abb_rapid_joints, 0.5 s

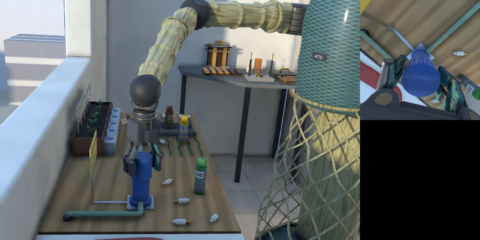R joints 94 11 56 55 -67 -66 -49, 958 -37 124, 0 0 -100, -100 5 0, 74. Torso joints 776. Camera 1538 829 633, -60 -73 -33, -78 62 6
MoveAbsJ [93.8,10.5,56.5,55.0,-66.6,-65.8,-49.1], vmax, fine, tool0;
g_MoveTo 73.9;
Set_torso [776.0];

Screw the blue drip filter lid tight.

MoveAbsJ [92.4,11.3,59.7,55.2,-69.9,-66.9,-84.9], vmax, fine, tool0;
Set_torso [777.3];
